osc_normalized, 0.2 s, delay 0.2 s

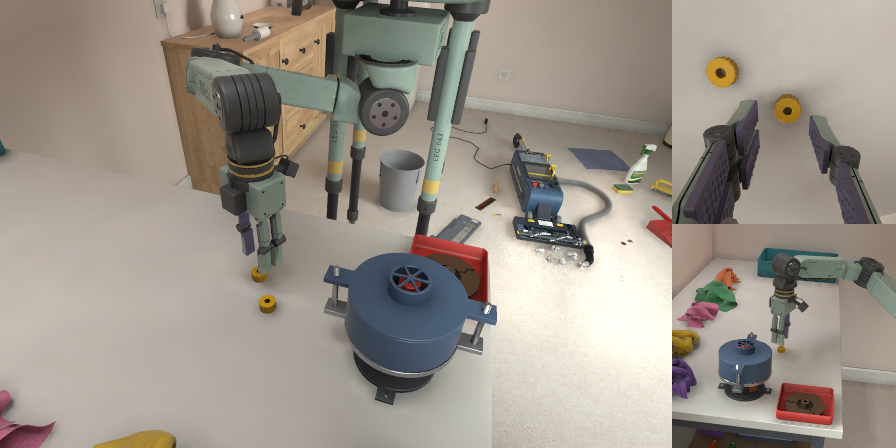R 668 -85 61, 0 0 -100, -36 -93 0, 42. Base. Camera 1104 176 489, -77 -23 -59, -32 95 4

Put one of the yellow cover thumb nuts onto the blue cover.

[-0.002, -0.001, -0.017, -0.008, 0.007, 0.110, 0.31, 0.000, 0.000, 0.000]
